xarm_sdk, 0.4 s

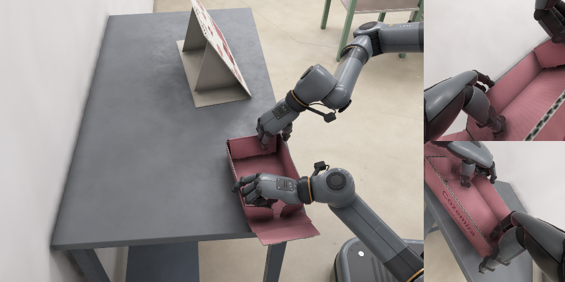R 558 -93 46, 8 -17 -98, 87 49 -2, 38, tips 18 0 125, 25 66 126, 6 44 75, -13 40 67. L 615 101 37, 58 0 -81, -81 4 -58, 40, tips 18 -9 120, 27 -88 125, 6 -44 75, -13 -40 67. Base. Camera 631 671 845, 9 -69 -72, -100 -9 -3
right.set_servo_cartesian([557.9, -93.1, 45.7, -179.0, 11.0, 119.7])
right.set_gripper_position(341)
right.move_thumb(18.4, -0.2, 125.4)
right.move_index(25.2, 65.8, 125.7)
right.move_middle(5.6, 43.8, 74.7)
right.move_ring(-13.1, 40.3, 66.7)
left.set_servo_cartesian([615.3, 101.4, 37.0, -144.4, 1.0, -91.9])
left.set_gripper_position(356)
left.move_thumb(17.7, -8.9, 120.3)
left.move_index(27.3, -87.6, 125.2)
left.move_middle(5.6, -43.5, 74.8)
left.move_ring(-13.0, -39.6, 66.7)
base.move(0.0, 0.0, 0.0)

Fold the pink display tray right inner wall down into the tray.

right.set_servo_cartesian([557.9, -95.2, 43.9, -178.5, 12.1, 125.9])
right.set_gripper_position(325)
right.move_thumb(18.3, 0.8, 125.4)
right.move_index(25.4, 63.9, 125.3)
right.move_middle(5.6, 43.7, 75.0)
right.move_ring(-13.1, 40.1, 66.9)
left.set_servo_cartesian([618.5, 102.0, 34.9, -144.4, 1.0, -91.9])
left.set_gripper_position(500)
left.move_thumb(17.6, 8.7, 119.3)
left.move_index(27.3, -84.6, 124.2)
left.move_middle(5.6, -44.3, 74.8)
left.move_ring(-13.0, -40.6, 66.7)
base.move(-0.1, 0.0, 0.0)
